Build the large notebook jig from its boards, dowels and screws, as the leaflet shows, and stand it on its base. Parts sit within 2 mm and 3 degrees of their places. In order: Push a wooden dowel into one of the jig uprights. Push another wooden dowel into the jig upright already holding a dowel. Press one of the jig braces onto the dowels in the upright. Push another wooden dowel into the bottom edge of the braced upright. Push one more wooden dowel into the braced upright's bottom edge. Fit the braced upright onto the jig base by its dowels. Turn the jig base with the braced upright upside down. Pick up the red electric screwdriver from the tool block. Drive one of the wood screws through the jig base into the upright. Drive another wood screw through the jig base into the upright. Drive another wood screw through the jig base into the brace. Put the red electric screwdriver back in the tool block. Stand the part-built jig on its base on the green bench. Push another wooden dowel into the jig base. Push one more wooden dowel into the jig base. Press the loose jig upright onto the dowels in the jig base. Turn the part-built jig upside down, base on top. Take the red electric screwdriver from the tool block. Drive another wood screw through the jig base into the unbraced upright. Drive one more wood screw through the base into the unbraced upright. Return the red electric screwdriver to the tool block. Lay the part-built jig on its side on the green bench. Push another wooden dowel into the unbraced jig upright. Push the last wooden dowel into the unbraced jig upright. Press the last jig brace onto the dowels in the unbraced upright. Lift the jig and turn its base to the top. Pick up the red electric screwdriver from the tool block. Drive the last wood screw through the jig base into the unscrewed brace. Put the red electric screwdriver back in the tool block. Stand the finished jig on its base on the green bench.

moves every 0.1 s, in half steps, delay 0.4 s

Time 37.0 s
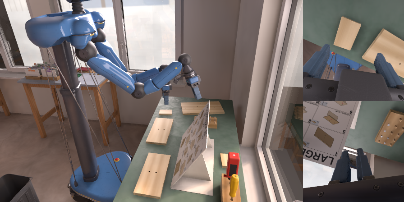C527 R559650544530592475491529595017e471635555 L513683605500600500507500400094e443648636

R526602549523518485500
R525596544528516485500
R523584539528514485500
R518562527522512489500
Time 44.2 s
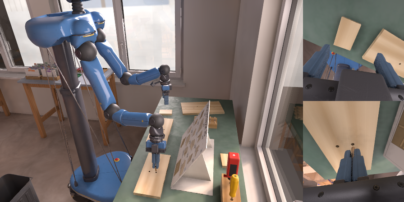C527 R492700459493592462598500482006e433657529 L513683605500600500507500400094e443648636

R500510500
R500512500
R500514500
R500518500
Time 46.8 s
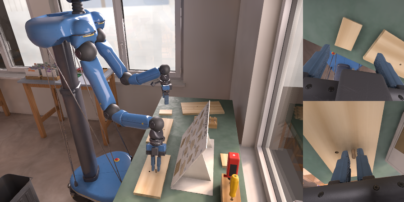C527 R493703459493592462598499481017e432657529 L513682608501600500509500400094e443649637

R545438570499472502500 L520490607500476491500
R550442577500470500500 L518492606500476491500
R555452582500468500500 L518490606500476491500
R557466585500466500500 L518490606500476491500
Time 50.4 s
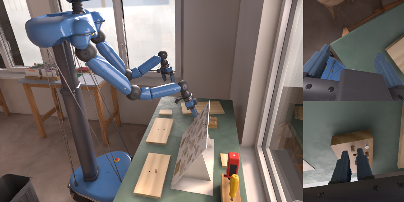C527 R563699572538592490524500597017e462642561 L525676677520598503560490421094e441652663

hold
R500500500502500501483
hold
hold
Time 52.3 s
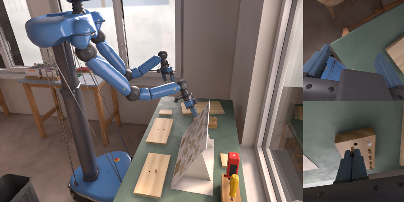C527 R560693567537592489530499595006e459645558 L525676677520598503560490421094e441652663

R432488405499538502500
R430496404499538502500
R430500404499538502500
R431502402500538500500
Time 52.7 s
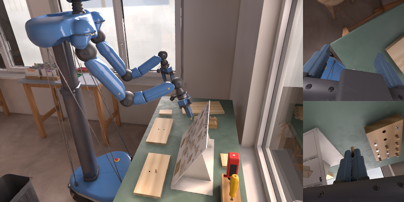C527 R547685549534592480552500585006e449652552 L525676677520598503560490420094e441652663

R431502402500538500500
R430500404499538502500
R430500404499538502500
R430500404497538501500
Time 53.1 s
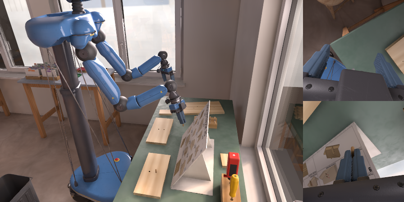C527 R532684528526592471574500567006e440656547 L525676677520598503560490421094e441652663

R429500406497538501500
R429500406500538500500
R431500406500538500500
R431502406499538502500
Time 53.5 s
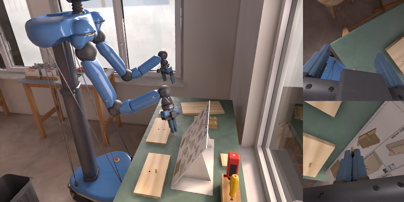C527 R517685506517592465590500543006e433658542 L525676677520598503560490421094e441652663

R431510406499538502500
R434518410499536502500
R441528423497532501500
R452534435498526499500
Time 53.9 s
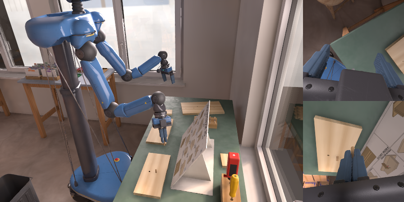C527 R501685485506592462599500515006e430659537 L525676677520598503560490421094e441652663

R468538457500518500500
R483536476500510500500
R492528489
R496518498
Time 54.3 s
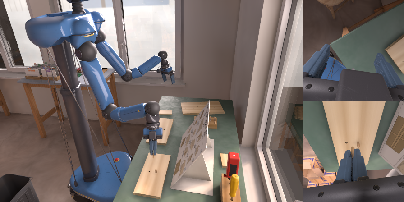C527 R487690466495592461599501488006e428659532 L525676677520598503560490421094e441652663

R499508502
hold
R500500500
hold
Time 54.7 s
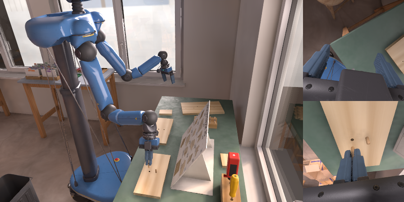C527 R484697461492592462598501482006e427659532 L525676677520598503560490421094e441652663

R500500500
R502504501
R502506501
R500508500
R500510500498502499500
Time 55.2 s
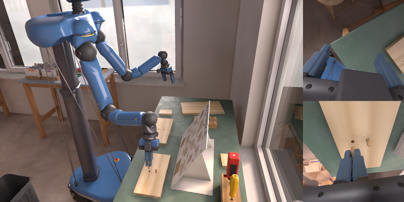C527 R484698461492592462598501482006e427659532 L525676677520598503560490420094e441652663

R500510500
R500510500
R500512500
R500512500
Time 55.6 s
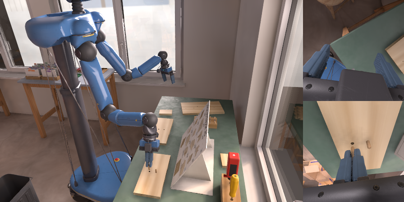C527 R484700461492592462598500481006e427659532 L525676677520598503560490421094e441652663

R500510500
R500510500
R500510500
R500514500
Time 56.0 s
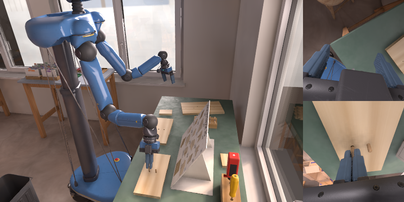C527 R484702461492592461598500481006e426659533 L525676677520598503560490421094e441652663

R500518500
R500520500
R500522500
R500522500
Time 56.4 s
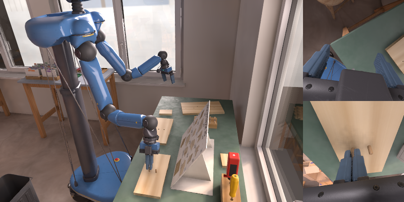C527 R484704461493592461598500481006e426659533 L525676677520598503560490421094e441652663

hold
R502502496502500501500
R501502498
hold
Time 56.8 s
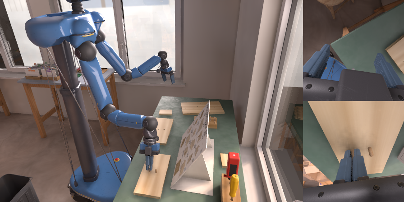C527 R484705461493591460598500481006e426659533 L525676677521598503560490421094e441652663

hold
hold
hold
R499502502503498499500
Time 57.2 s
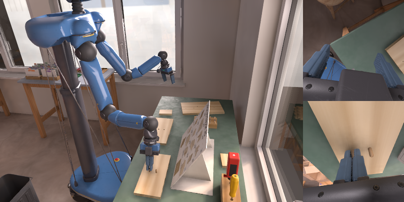C527 R484705461492592461598500481006e426659533 L525676677520598503560490420094e441652663

R499502502503498499511
hold
hold
hold
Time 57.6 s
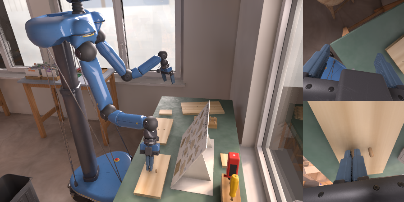C527 R484705461493592461598500481006e426659533 L525676677520598503560490421094e441652663

hold
hold
hold
hold
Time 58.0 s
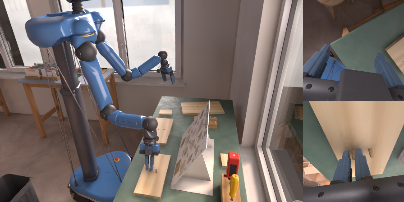C527 R484705461493592462598500482017e426659533 L525676677520598503560490421094e441652663

R500490500 L498506486500504500484
R500482500 L498512465501512503500
R500476500 L496522437502522505500
R500472500 L494530411503528508500
R500476500 L493536395502532510500
R500482500 L491538390502536510500
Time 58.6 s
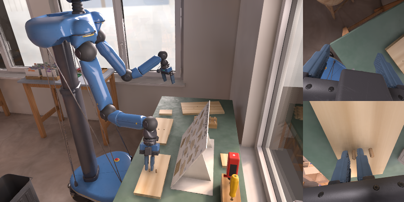C527 R484704461493592462598500482017e426659533 L525677675520598503558491419094e441652662

L492540388502538510500
R500496500 L492540388502538510500
L493540386502538510500
L493538386502538510500
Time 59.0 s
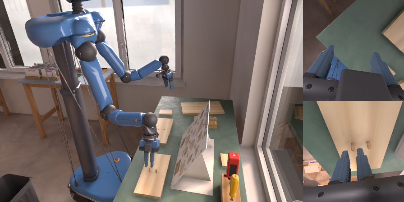C527 R484698461493592462598500482017e427659532 L524684655514599501539495408078e440652654

L491536394500534509500
L494532407500530509500
L493524434501522507500
L497514458501514503500
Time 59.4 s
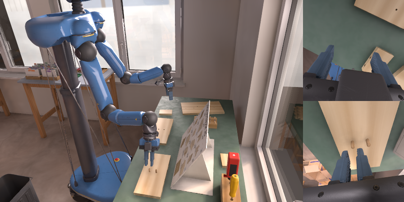C527 R484697461493592462598500482017e427659532 L522693629506600500510499401078e443650645

L498506481500508500500
L500500496
hold
hold
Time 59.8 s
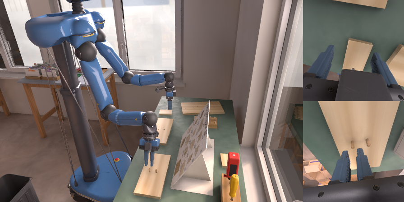C527 R484698461493592462598500482017e427659532 L521700611500600501490501401078e446647638

hold
L500504500
L498512499497498501500
L497518501
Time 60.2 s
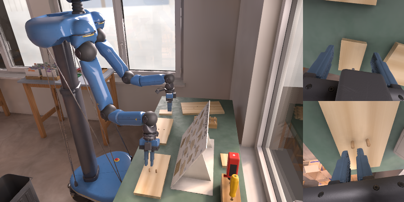C527 R484697461493592462598500482017e427659532 L521700610500600501488501401078e446647638

L499524502
L500524500
L500522500
L500522500
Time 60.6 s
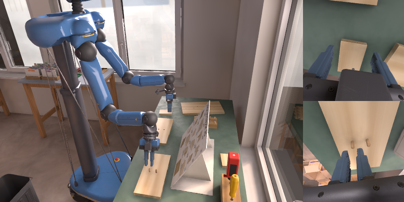C527 R484697461493592462598500482017e427659532 L521703610500600499489499401078e446647638

L500520500
L500516500
L500510500
hold
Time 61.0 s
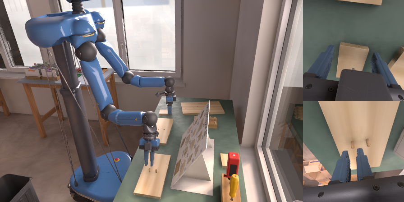C527 R484697461493592462598500482017e427659532 L521708610500600499489499401078e446647638

hold
L498498499500500500460
L498500499500500500460
L500500500500500500460
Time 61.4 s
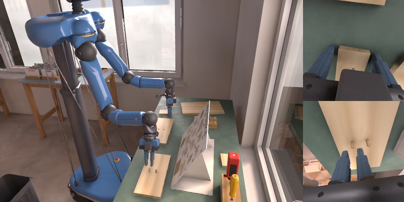C527 R484697461493592462598500482017e427659532 L521711610500600499489499401078e446647638

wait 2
L500500500500500500460
L500500500500500500490
L500500500500500500490
L500500500500500500490
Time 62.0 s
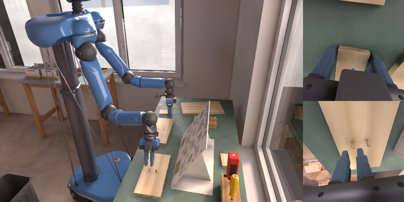C527 R484697461493592462598500482017e427659532 L521711610500600499489499401060e446647638

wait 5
R500488500 L499492502
R500478500 L499480502
R498468499 L500464500
R498462499 L498448499
R500466500 L498436499
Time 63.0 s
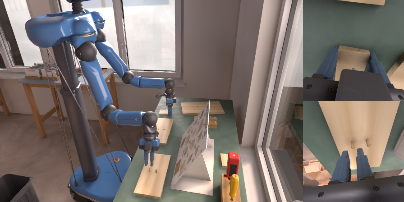C527 R484697461493592462598500482017e427659532 L521710610500600499489499401060e446647638

R500474500 L500432500
R500486500 L500444500
L500462500
L500482500
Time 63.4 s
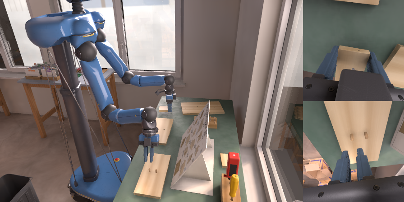C527 R484689461493592462598500482017e428658531 L521700610500600499489499401060e446647638

hold
hold
hold
L500498500 B500500494
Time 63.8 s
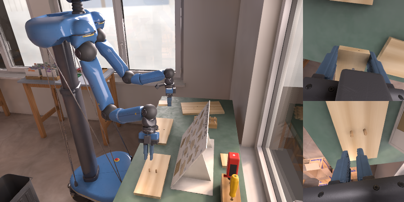C527 R484688461493592462598500482017e429658531 L521691610500600499489499401060e447646638

B501499485
R498498499 B503497474
B504496464
B504495454
B505495446
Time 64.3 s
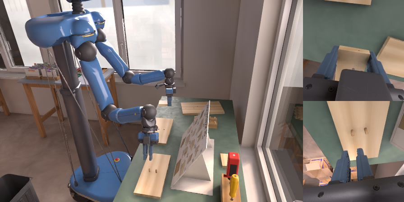C527 R481687459492592462598500480017e427658529 L521691607500600499486499401060e448646636

B506494439
B506494432
B506493428
B507493425
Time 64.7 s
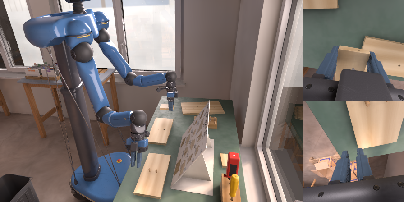C527 R463687445487592463594500466017e419658522 L523691586500600499473499404060e454646625

B507492424
B507492423
B507492424
B506493428
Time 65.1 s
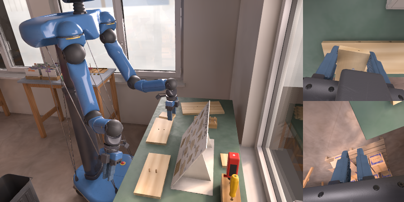C527 R430687428479592467585500447017e404658513 L519691552500600499453499412060e461646605

B506494432
B506494438
B505495445
B504495453
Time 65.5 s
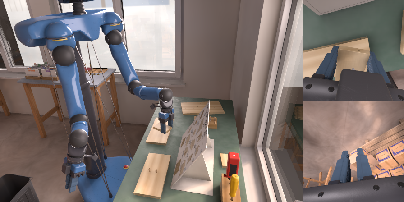C527 R391688418472592473570500428017e386658507 L507691518499600500433499425060e463646583

B503496463
B503497472
B502499483
B501500493
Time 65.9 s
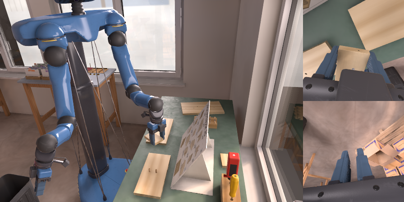C527 R362688417468592478556500417017e372658505 L493691495499600500421500438060e461646567

hold
hold
hold
hold
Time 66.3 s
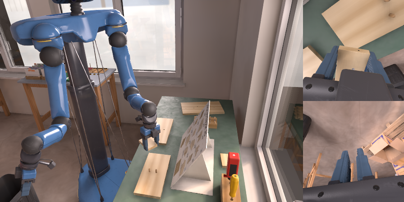C527 R351688417467592480551500414017e367658505 L487691488500600500418500443060e460646562

hold
R512498508496496498517 L497494496495506502500
R528494519492490498500 L496488495487512504500
R552488535487482495500 L493480492476522508500
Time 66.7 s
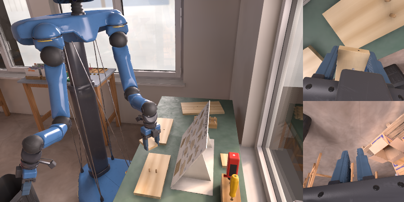C527 R352687418467592480551500414017e367658505 L488691489499600500418499443060e460646562

R572486548481474493500 L488472487468532510500
R585484557479468494500 L486462484461538511500
R593482563477466493500 L482458482455542513500
R597482565475466492500 L482458482454544515500
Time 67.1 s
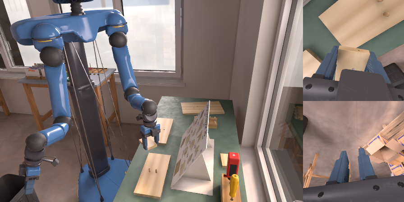C527 R358686421470591472558494419034e368660513 L486688487496599490413491452060e460648565

R598482563475466492500 L480458483454544515500
R598482563476466490500 L480456483454544515500
R597482565476464490500 L479456485455544513500
R599482566476464490500 L480456487455544513500
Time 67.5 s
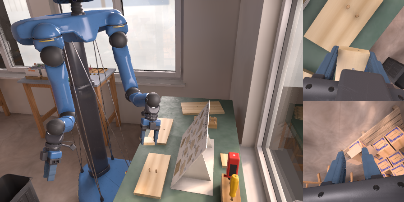C527 R378682435485586450575477438034e365663535 L483680483479590462405472487060e461652573

R599482566476466490500 L479456489457542514500
R601480567475466492500 L481456488459540515500
R601480567473464491500 L484462492462536512500
R601482567474464489500 L489472495473526509500
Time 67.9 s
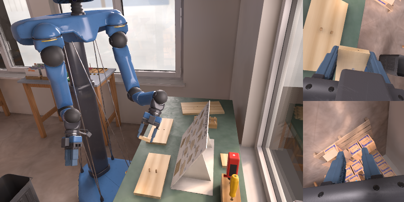C527 R400678450506575434586463465034e354661551 L478670480454570445411466530060e464653576

R601480570476464490500 L491482495484516505500
R600480571475464492500 L496490498492508503500
R602480572475464492500
R602480572476464490500
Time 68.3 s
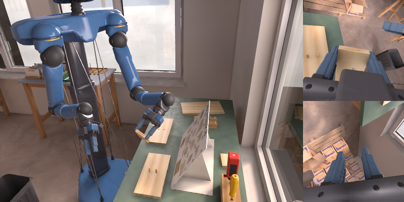C527 R422674465529560425588453497034e339657551 L475662478434550444426471561060e468650574

R602480572476464490500
R595480569477468493500
R583482562479470494500
R561488547485478495500
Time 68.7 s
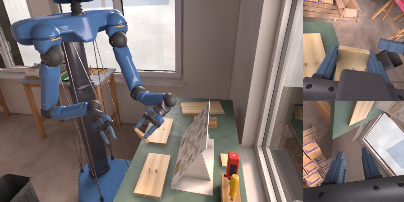C527 R444669482553543427582450529034e336658540 L474661478431547444429473565060e469650573

R539492529491486495500
R518496514
hold
hold
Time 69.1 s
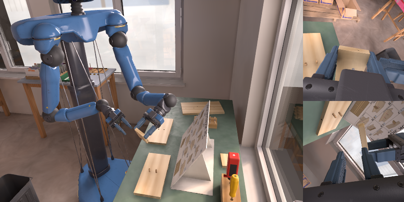C527 R461665495569529434570453553034e341660534 L475661478432547444429473564060e469650573

R505502496
R513504488500498500500
R521506481
R526508475499500497500
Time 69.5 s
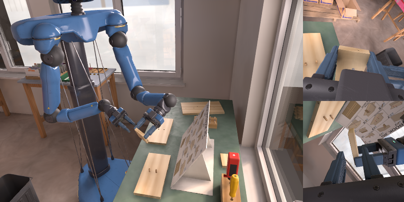C527 R463665497571527436568453556034e342660534 L474661478432547444429473564060e469650573

R531510471
R532512469
R530512473
R525510477
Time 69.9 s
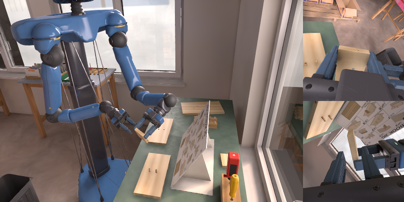C527 R468666493572527436568452556034e346661535 L474661478432547444429473564060e469650573

R520506483
R512502490
R505502496
hold
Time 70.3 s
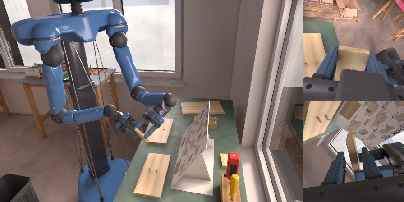C527 R474669486572526436568452556034e353662536 L475661478432547444429473564060e469650573

hold
R500498500500500500466
hold
hold
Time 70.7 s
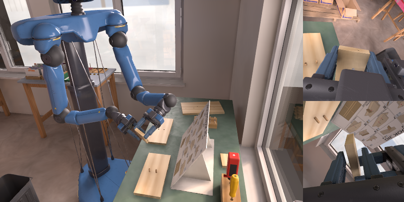C527 R476669485572526436567452556034e355662536 L474661478432547444429473564060e469650573

hold
hold
hold
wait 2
L498500499500500500520
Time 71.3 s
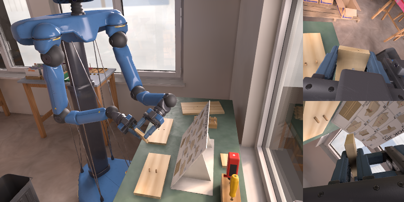C527 R476669485572526436568452556014e355662536 L475661478432547444429473564060e469650573

hold
hold
hold
hold
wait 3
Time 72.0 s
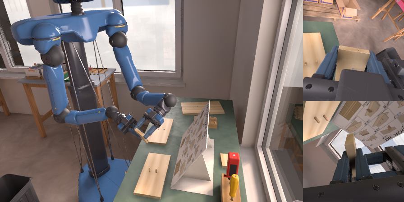C527 R476669485572526436568452556014e355662536 L474661477432547444429473565074e469650573

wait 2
L506496505
L514490512
L523482521
L533478528501498498460
L544478541503494495460
